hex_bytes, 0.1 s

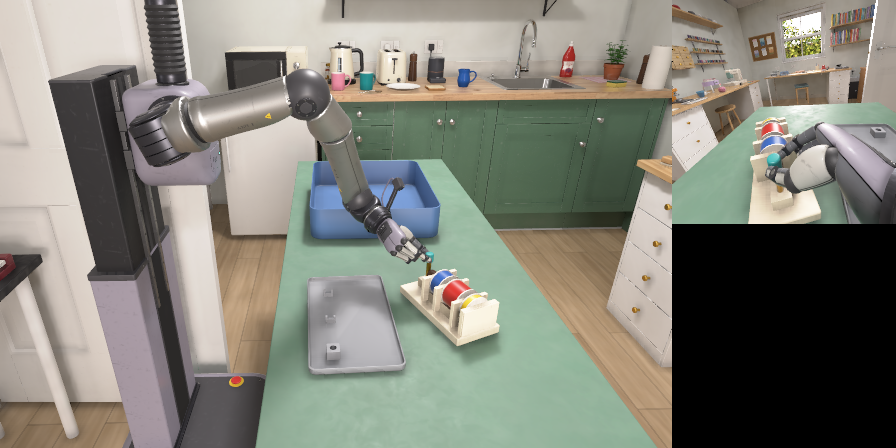R 187 488 873, 83 54 -12, -12 -3 -99, 4, tips 13 28 104, 13 53 105, 6 38 53, -8 36 46. Base. Camera 583, 0 43 90, 100 1 0

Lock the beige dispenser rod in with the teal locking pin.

7F880980A800800800FFF800800800800800800800800800800800800800800800
